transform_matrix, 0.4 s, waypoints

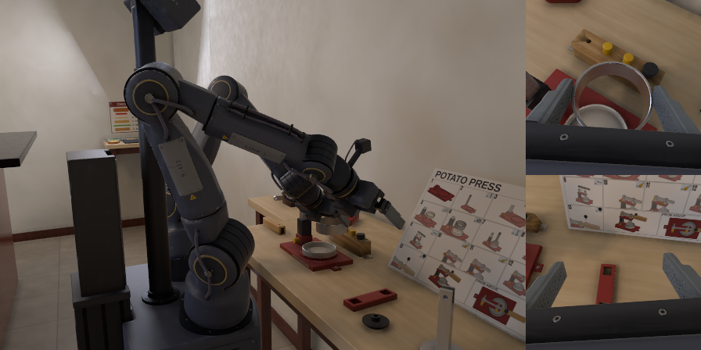R 386 -268 220, 75 16 -64, 21 -98 0, 108. L 481 56 112, 69 34 -64, 46 -89 1, 88. Base. Camera -207 -1024 500, 39 90 -20, 91 -40 -2
right matrix: 0.630 0.214 0.747 0.386 0.139 -0.977 0.162 -0.268 0.764 0.002 -0.645 0.220; gripper: 0.108
left matrix: 0.565 0.456 0.688 0.481 0.298 -0.890 0.345 0.056 0.770 0.010 -0.639 0.112; gripper: 0.088
base: 0.000 0.000 0.000

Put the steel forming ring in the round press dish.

right matrix: 0.628 0.215 0.748 0.386 0.140 -0.977 0.163 -0.268 0.765 0.002 -0.644 0.220
left matrix: 0.555 0.487 0.675 0.439 0.317 -0.874 0.369 0.054 0.769 0.010 -0.639 0.078; gripper: 0.079
